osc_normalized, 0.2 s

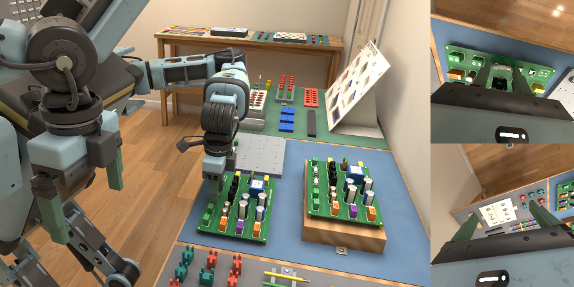R 380 -282 1118, 0 0 -100, 0 100 0, 110. L 432 106 891, 0 0 -100, -11 99 0, 47. Base. Camera 664 -589 1423, -29 83 -47, 94 33 2

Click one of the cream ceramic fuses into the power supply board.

[0.000, 0.000, 0.000, 0.000, 0.000, 0.000, -1.00, 0.000, 0.000, 0.000, 0.000, 0.000, 0.000, 0.05, 0.000, 0.000, 0.000]
